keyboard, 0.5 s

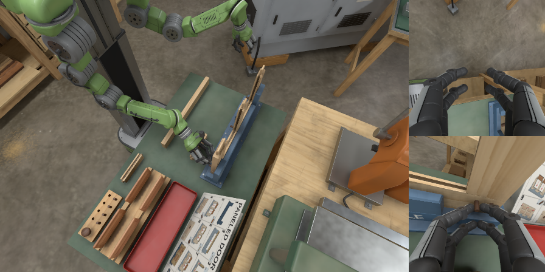R 37 907 306, 67 46 -58, -47 -34 -81, 8, tips 18 -12 146, 18 12 147, -18 7 146, -18 -8 146. L 224 802 886, 34 94 10, 82 -25 -51, 34, tips 19 25 146, 18 -25 146, -18 -26 147, -18 25 147. Base. Camera 972, 1 91 42, 100 -1 0

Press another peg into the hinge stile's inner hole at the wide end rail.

R> a9 w4 z7 thumb 0 -4 0 index 0 4 0 middle 0 8 0 ring 0 -7 0 L> x1
